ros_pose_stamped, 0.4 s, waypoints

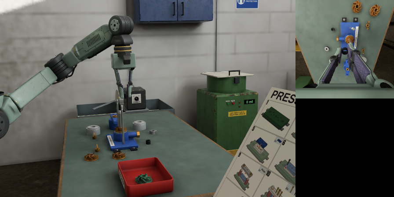R 718 -16 192, 2 1 -100, -100 -4 -2, 16. Base. Camera 582 -1113 370, 19 96 -18, 98 -20 -3
pose: {position: {x: 0.7180, y: -0.0158, z: 0.1918}, orientation: {x: -0.720, y: 0.694, z: -0.003, w: 0.008}}
gripper: {position: 0.0157}
base: {forward: 0.0000, left: 0.0000, turn_left: 0.000}

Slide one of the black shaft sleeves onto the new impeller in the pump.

pose: {position: {x: 0.6945, y: -0.0166, z: 0.1516}, orientation: {x: -0.720, y: 0.694, z: 0.001, w: 0.002}}
gripper: {position: 0.0000}
base: {forward: -0.0001, left: -0.0001, turn_left: 0.000}
